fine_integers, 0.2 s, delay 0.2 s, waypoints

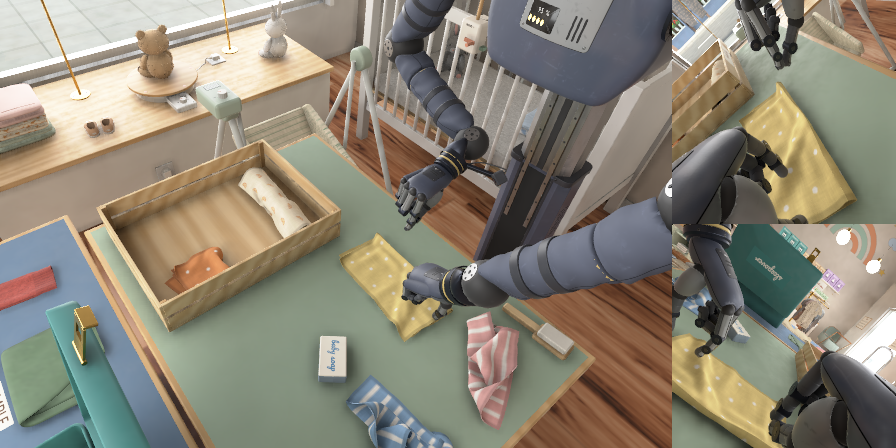R 288 -83 883, 47 -1 -88, 88 -1 47, 0, tips 14 37 124, 19 49 125, 6 43 68, -10 41 61, -22 40 55. L 382 63 840, 0 0 -100, 11 99 0, 26, tips 15 -18 124, 15 -75 125, 6 -43 74, -10 -41 66, -21 -39 59. Base. Camera 872 328 1604, -46 -51 -72, -76 65 3
28810,-8328,88285,19565,19356,4798,0,1445,3736,12370,1854,4870,12485,636,4341,6841,-1001,4089,6063,-2171,4000,5478,38191,6290,84012,-1692,-31350,-28,2626,1548,-1792,12446,1512,-7518,12544,641,-4319,7383,-986,-4067,6585,-2145,-3925,5947,0,0,0

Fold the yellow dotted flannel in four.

28836,-8335,88281,19652,19447,4742,27,1448,4063,12267,1781,5064,12475,634,4341,6830,-980,4109,6162,-2108,4000,5553,38446,6433,82284,-1704,-31395,193,2702,1536,-1771,12442,1512,-7522,12542,638,-4318,7391,-1001,-4064,6530,-2121,-3928,5955,-25,-1,14
